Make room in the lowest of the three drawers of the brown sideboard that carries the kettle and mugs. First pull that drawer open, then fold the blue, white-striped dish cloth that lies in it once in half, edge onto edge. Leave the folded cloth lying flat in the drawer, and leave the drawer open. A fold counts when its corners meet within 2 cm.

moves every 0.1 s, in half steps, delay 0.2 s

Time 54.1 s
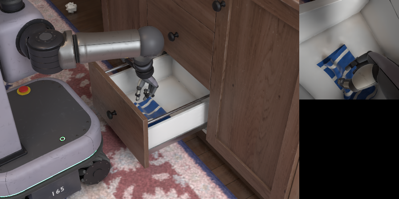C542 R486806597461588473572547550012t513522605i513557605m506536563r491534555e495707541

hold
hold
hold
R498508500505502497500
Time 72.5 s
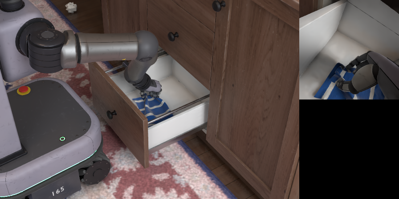C542 R496816611479595524594512533020t513517604i513562605m505537562r492534555e491715548

R529504511
R521504507
hold
hold
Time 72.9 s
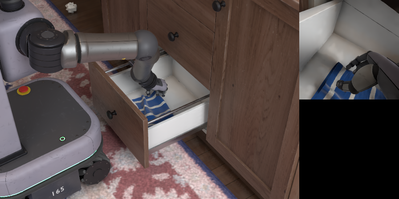C542 R501817613479595524594512533020t513517604i513562605m505537562r492534555e491715549

hold
hold
R494492499500500502500
R485482495499500504500
R471482491497500508500
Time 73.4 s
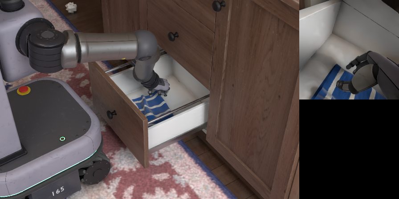C542 R501817613479595524594512533020t513517604i513562605m505537562r492534555e491715549

R459490489496500510500
R455504489496500512500
R457514489496500510500
R469524493497500508500
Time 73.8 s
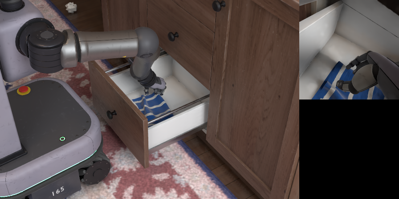C542 R496814612474594523593517533020t513517604i513562605m505537562r492534555e492712548

R479532494
R490532498
R498528500
R508518503500500498500
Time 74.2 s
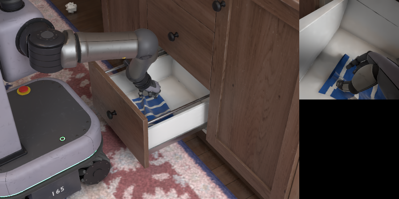C542 R492818610471593522592521533020t513517604i513562605m505537562r492534555e491715549

R517510507
R523506508501500496500
R527506510501500496500
R527506508503500496500i499504501
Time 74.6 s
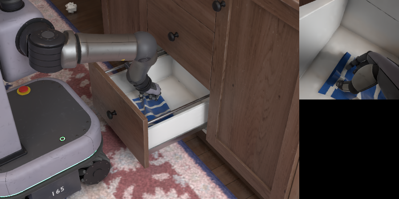C542 R493820611472593522592520533019t513517604i513560605m505537562r492534555e490717549

R523506508503500494500
R515508505504500490500i499505501
R508508501505500485500i499506501
R502510500505500481500
